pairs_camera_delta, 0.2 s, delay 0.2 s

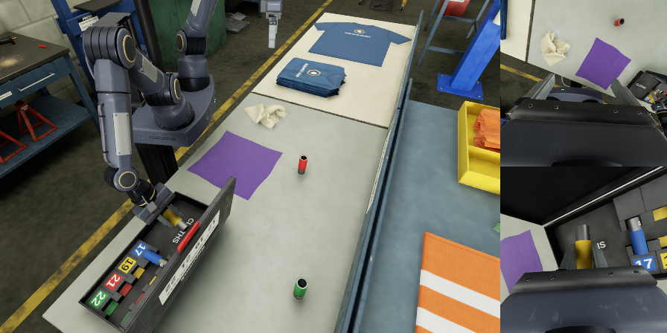R -233 166 864, 45 62 64, -62 73 -28, 29. L 78 -443 945, 1 69 73, -12 72 -68, 110. Base. Camera 855, -1 -69 -73

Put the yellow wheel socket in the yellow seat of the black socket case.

R: position x=-56 y=+75 z=-47 rotation rx=-14.1 ry=-3.4 rz=-5.5 grip=-29 | L: position x=+0 y=+0 z=+0 rotation rx=+0.0 ry=+0.1 rz=-0.1 | base forward=+0 left=+0 turn_left=+0.0
